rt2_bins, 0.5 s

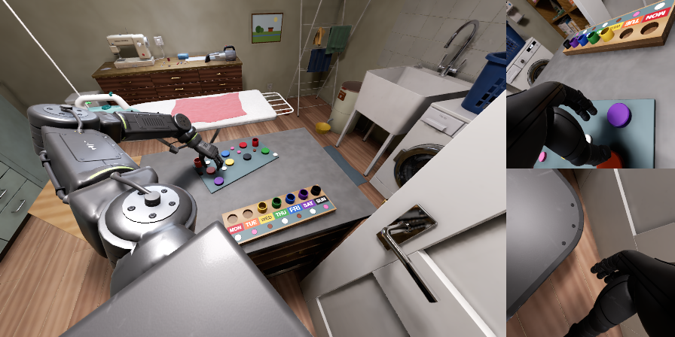R 41 -261 355, -48 -8 -87, 87 -2 -48, 81, tips 13 -10 103, 18 89 104, 3 90 105, -11 90 102, -24 88 86. L 301 539 853, 0 -1 -100, -61 79 -1, 42, tips 12 -12 105, 20 -66 106, 6 -67 105, -8 -34 55, -17 -33 50. Base. Head 48 47. Camera 104 61 1362, 46 51 -73, 74 -67 0

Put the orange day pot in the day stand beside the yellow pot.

0 128 128 128 128 128 128 0 128 128 128 128 128 128 128 128 128 128 128 128 128 128 128 118 194 129 129 127 165 123 128 128 128 128 128 128 128 128 128 128 128 128 128 128 128 128 128 128 128 128
